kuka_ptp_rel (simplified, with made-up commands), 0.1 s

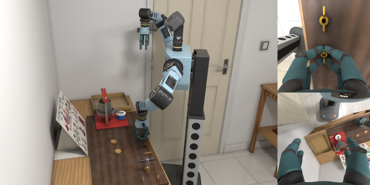R joints 152 43 -99 113 -35 103 163, 281 -130 526, 0 0 -100, 0 100 0, 112, tips 19 -66 131, 19 66 131, -19 66 131, -19 -66 131. L joints 54 81 -106 134 -134 60 86, 244 278 30, 0 0 -100, 94 34 0, 0, tips 19 7 130, 19 -8 130, -19 -6 131, -19 9 131. Torso joints 775. Base. Camera 87 1698 967, 11 -91 -40, -99 -13 1

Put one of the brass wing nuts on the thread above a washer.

L: PTP_REL {A1 0.74, A2 0.80, A3 0.63, A4 1.16, A5 1.22, A6 1.00, A7 -1.05}
L: SET_thumb({thumb_x 0.0, thumb_y 0.4, thumb_z 0.9})
L: SET_middle({middle_x 0.0, middle_y -0.9, middle_z 0.5})
